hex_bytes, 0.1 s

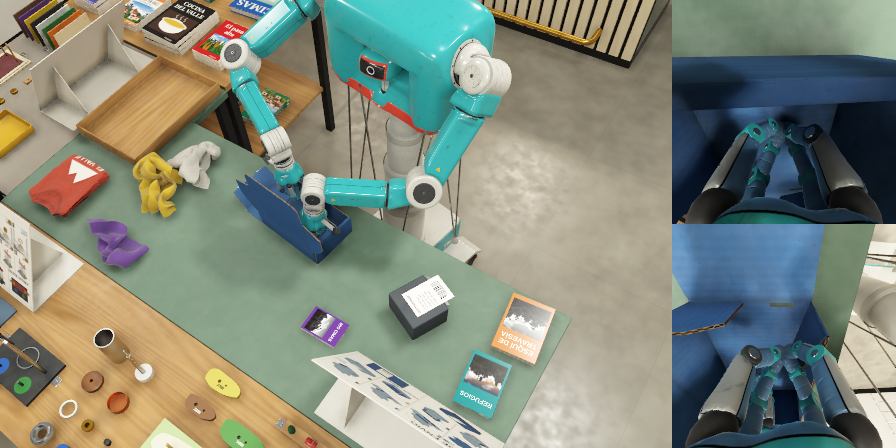R -240 1443 1105, 14 98 -13, 99 -14 5, 0, tips 0 -6 122, 8 0 122, 0 6 123, -8 0 124. L -192 1485 986, -12 99 -1, 4 -1 -100, 0, tips 0 4 123, 6 0 123, 0 -5 123, -6 0 124. Base. Camera 1501, -7 82 57, 100 8 0

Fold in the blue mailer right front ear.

7E07FE6FF7C17D1804FFF80080080081080080480081A8137F1800809800800800800800800FFF800800800800800800800800800800800800800800800
